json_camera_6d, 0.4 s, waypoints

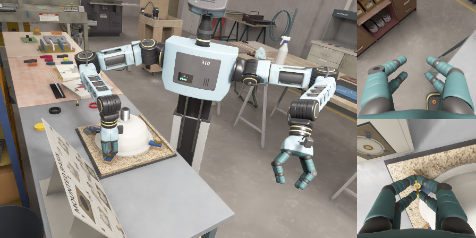R -277 136 1005, -13 86 50, -36 -51 78, 0, tips 18 -7 130, 19 6 130, -19 10 129, -19 -3 130. L 328 183 736, -25 96 -13, -96 -23 15, 38, tips 18 27 131, 19 -27 131, -19 -27 131, -19 27 130. Base. Camera 712, 13 -86 -50
{"right": {"position": [-0.277, 0.136, 1.005], "rotation": [-0.926, 0.074, -0.371, -0.355, -0.508, 0.785], "gripper": 0.000, "thumb": [0.018, -0.007, 0.130], "index": [0.019, 0.006, 0.130], "middle": [-0.019, 0.010, 0.129], "ring": [-0.019, -0.003, 0.130]}, "left": {"position": [0.328, 0.183, 0.736], "rotation": [-0.111, -0.163, -0.980, -0.961, -0.234, 0.147], "gripper": 0.038, "thumb": [0.018, 0.027, 0.131], "index": [0.019, -0.027, 0.131], "middle": [-0.019, -0.027, 0.131], "ring": [-0.019, 0.027, 0.130]}, "base": [0.000, 0.000, 0.000]}

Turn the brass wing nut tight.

{"right": {"position": [-0.278, 0.134, 1.005], "rotation": [-0.981, -0.041, -0.188, -0.141, -0.512, 0.847], "gripper": 0.000, "thumb": [0.019, 0.022, 0.110], "index": [0.019, -0.032, 0.097], "middle": [-0.019, -0.025, 0.102], "ring": [-0.019, 0.032, 0.099]}, "left": {"position": [0.328, 0.183, 0.736], "rotation": [-0.106, -0.167, -0.980, -0.961, -0.236, 0.145], "gripper": 0.037, "thumb": [0.019, 0.027, 0.131], "index": [0.019, -0.028, 0.131], "middle": [-0.019, -0.027, 0.130], "ring": [-0.019, 0.027, 0.130]}, "base": [0.000, 0.000, 0.000]}
